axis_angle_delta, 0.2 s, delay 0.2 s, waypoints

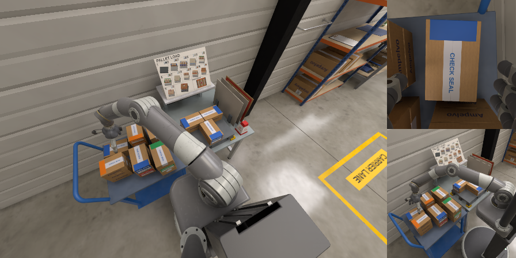R 668 460 159, 1 25 -97, 100 -7 -1, 133, tips 0 -80 176, 30 77 178, 0 77 179, -30 77 178. Base. Camera 5 128 999, 51 -24 -82, -42 -91 0

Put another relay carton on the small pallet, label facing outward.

position: 0.3 -0.2 -1.2; rotation: 0.57 -0.82 -0.01 0.8; thumb: 0.0 0.0 0.0; index: 0.0 0.0 0.0; middle: 0.0 0.0 0.0; ring: 0.0 0.0 0.0
base: 0.0 0.0 0.0
